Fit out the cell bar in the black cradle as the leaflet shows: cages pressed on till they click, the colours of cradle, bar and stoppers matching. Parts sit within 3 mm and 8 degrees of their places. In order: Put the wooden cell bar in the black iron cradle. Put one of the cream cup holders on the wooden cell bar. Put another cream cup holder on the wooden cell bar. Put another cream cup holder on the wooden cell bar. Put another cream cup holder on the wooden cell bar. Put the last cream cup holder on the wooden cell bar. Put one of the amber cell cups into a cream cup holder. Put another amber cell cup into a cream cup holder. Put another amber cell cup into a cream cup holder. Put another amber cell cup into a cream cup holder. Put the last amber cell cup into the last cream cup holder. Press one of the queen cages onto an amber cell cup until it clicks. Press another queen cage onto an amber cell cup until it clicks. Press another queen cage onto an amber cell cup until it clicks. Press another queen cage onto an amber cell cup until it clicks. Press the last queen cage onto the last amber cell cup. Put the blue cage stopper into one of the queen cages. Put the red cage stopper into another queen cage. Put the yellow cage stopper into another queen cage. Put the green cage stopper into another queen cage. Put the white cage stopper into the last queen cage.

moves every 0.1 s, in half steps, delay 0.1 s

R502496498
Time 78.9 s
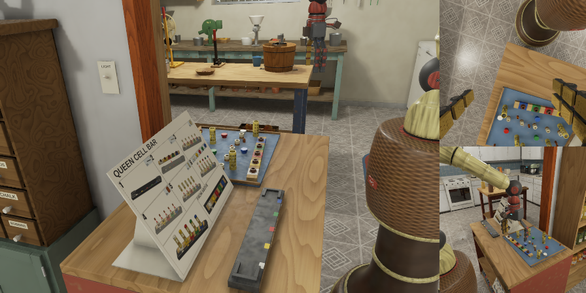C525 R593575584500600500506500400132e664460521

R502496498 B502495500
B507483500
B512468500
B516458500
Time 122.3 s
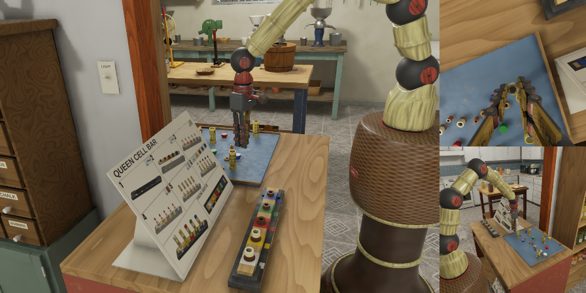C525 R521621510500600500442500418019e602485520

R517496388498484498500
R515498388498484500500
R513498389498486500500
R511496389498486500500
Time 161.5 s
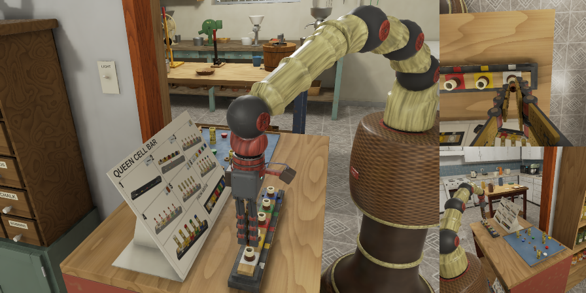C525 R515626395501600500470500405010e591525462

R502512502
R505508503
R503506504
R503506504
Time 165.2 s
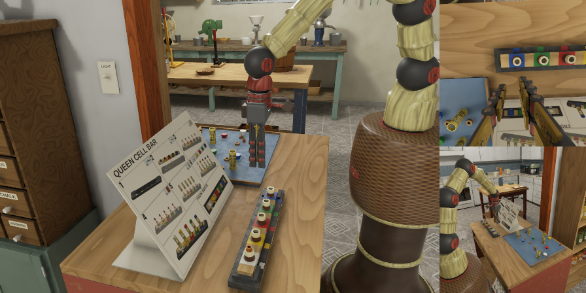C525 R528614471500600499470499405024e607483505

R503504589
R494504584
R488506583
R482508580
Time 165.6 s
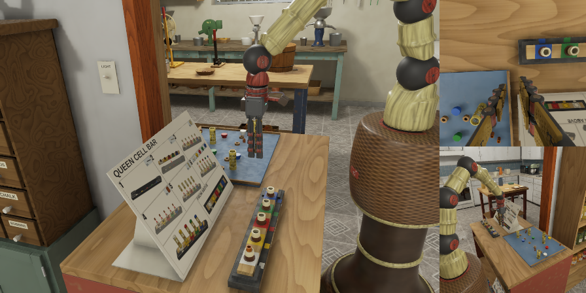C525 R527616490500600499470500405024e607482512

R475510573
R467510564
R462510556
R457512547
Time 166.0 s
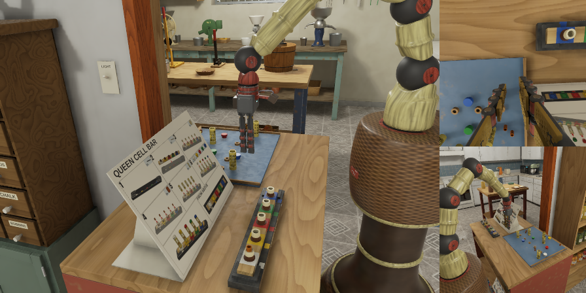C525 R520618501501600499470500405024e602485518

R452512542
R445514535
R438514532
R428518529500500502500
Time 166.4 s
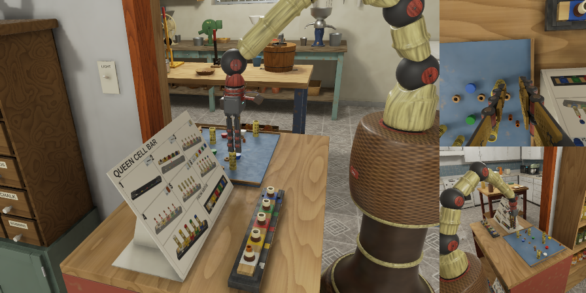C525 R509622508501600500470500405024e594491520

R413520527
R403524527
R399526525
R401528525
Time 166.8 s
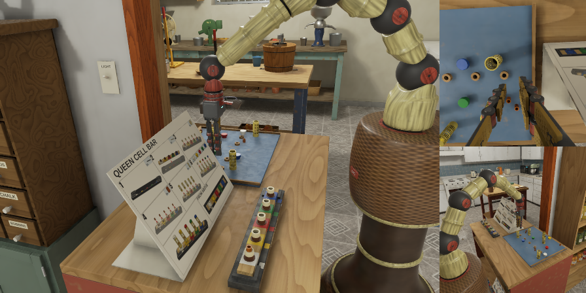C525 R490627513501600500470500405024e580504522

R411530524
R434534518
R459534512
R483528507
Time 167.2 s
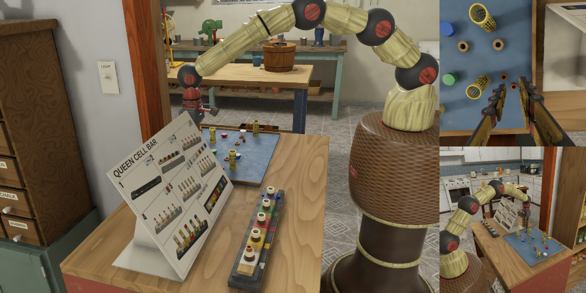C525 R475634517501600500470500405024e570519524

R496518503
R502508502
hold
hold
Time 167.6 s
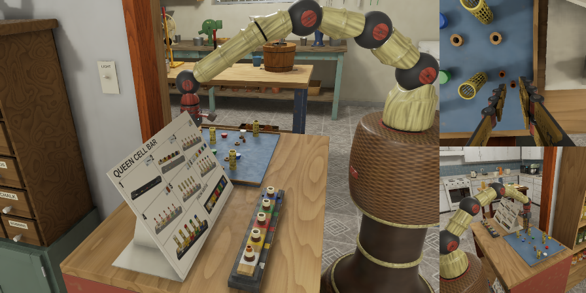C525 R475637517500600500470500405024e569521524

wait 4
R505494503
hold
hold
hold
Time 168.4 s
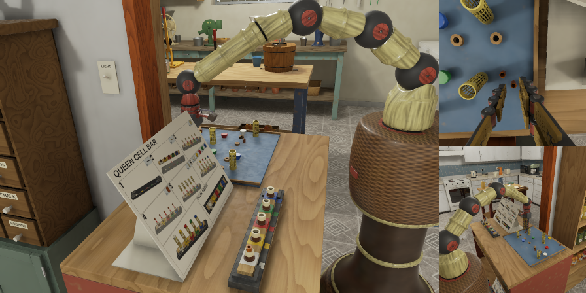C525 R475637517500600500470500405024e570520524

R500512500
R500524500
R502528500
R502518502500500500484
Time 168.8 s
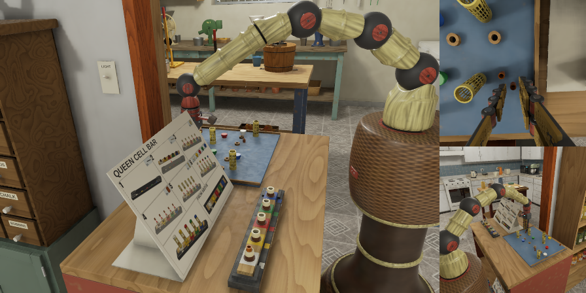C525 R474641517500600500470500405024e568523524

R502506502
hold
hold
hold
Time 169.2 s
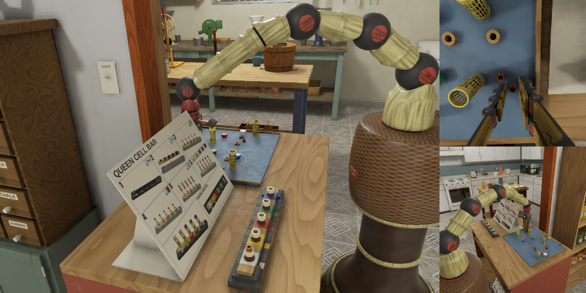C525 R474642517500600500470500405013e568524524

hold
hold
hold
R502498502500500500497
R502498502500500500497e488506500
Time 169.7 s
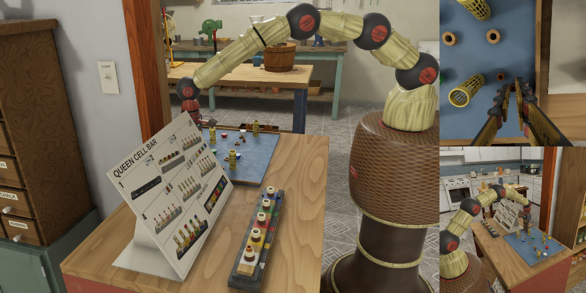C525 R474642517500600500470500405010e568524524

R502494502500500500497e490508500
R502478502
R502456502
R502424502
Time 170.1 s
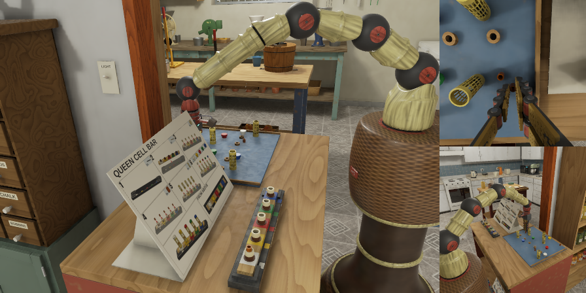C525 R474640517500600500470500405010e568521524

R506406501
R508406501500500500497
R514424500500500500497
R524440496500500498497
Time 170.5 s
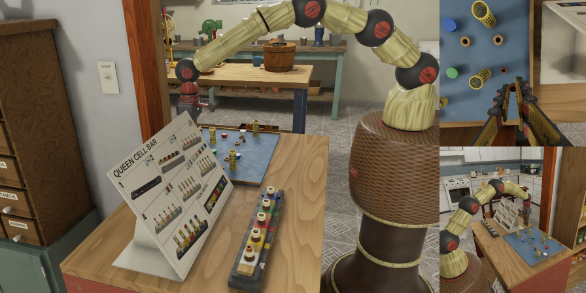C525 R475624517500600500470500405010e573511524

R534446495500500498497
R545454491500500500497
R555460490500500500497
R569468488500500498497
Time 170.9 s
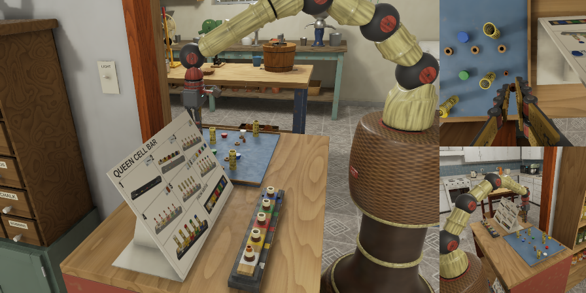C525 R482614515500600500470500405010e581501523

R577472484500500498497
R586482483
R588484481500500500497
R586492481500500498497
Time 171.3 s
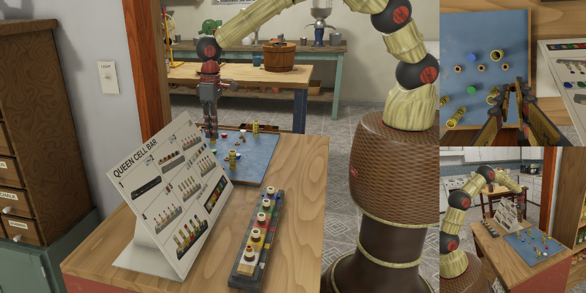C525 R497610512500600500470500405010e592490522

R580494480500500498497
R575498474500500498497
R570496467
R565496462498500498497
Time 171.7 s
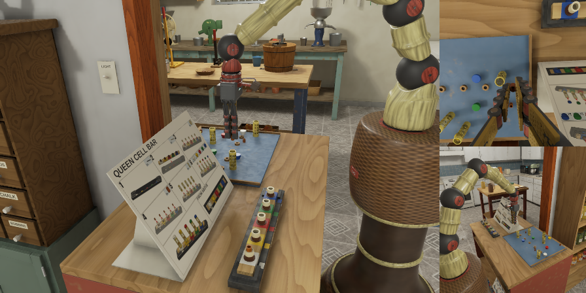C525 R513610507500600500470500405010e602482520

R556496457498500498497
R547498450
R540496441
R535496434500500500497
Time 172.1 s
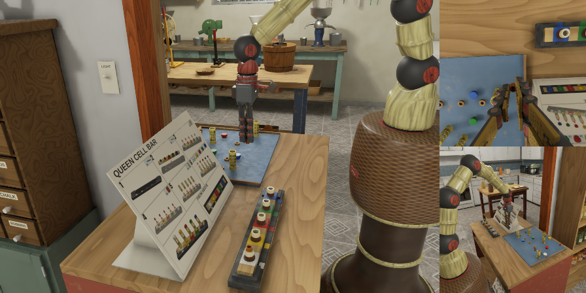C525 R524610497500600500470500405010e608479516

R530496429500500500497
R521496424500500500497
R512496421498500498497
R506498416498500498497
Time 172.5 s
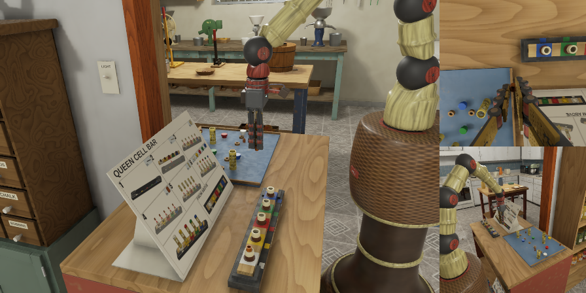C525 R528609482500600501470501405010e610479509

R500498409
R493496400
R490496392498500500497
R487496389498500500497
